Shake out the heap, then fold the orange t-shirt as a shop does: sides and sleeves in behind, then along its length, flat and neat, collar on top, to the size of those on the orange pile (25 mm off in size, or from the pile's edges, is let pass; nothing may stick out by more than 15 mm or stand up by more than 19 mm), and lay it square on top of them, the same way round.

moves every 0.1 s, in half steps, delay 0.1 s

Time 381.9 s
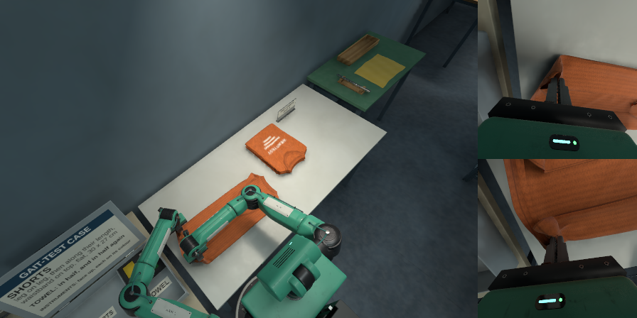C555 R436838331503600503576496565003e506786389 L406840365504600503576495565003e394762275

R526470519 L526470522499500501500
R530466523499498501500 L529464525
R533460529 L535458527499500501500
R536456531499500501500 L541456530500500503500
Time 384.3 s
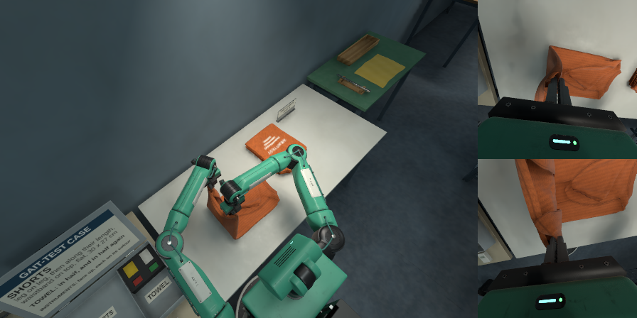C555 R481789370500600500576500565003e556751423 L452790405500600500576500565003e426738315

L500498497
hold
R500498497
hold
R498498496 L500498494
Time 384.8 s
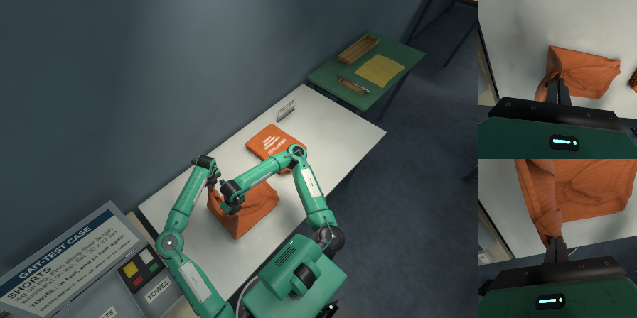C555 R481789370500600500576500565003e556751423 L452790405500600500576500565003e426738315

R497498494 L498498493
L497498494
hold
hold
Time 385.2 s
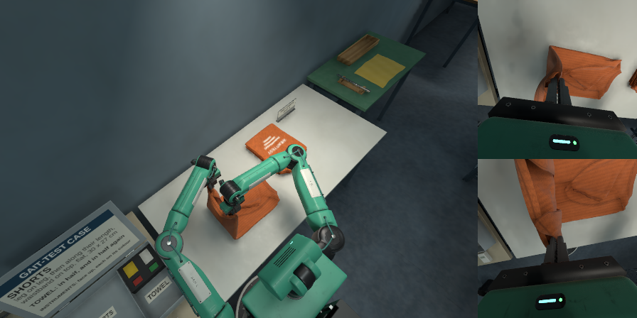C555 R481789370500600500576500565003e555751423 L451790404500600500576500565003e425738315

hold
L498498496
R498498496
R497498494 L498498493 B500498500
R497498492 L497498492 B500497500
R497498492 L496498493 B500496500
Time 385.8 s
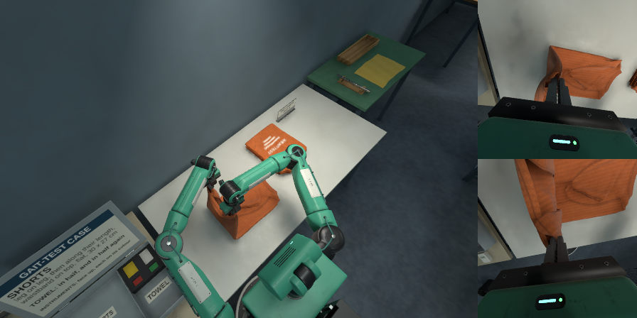C555 R481789370500600500576500565003e555751423 L451790404500600500576500565003e425738315

R494498492 L496498493 B500496500
R493498490 L493498490 B500495500
R491498489 L493498488 B500494500
R493498488 L491498486 B500493500
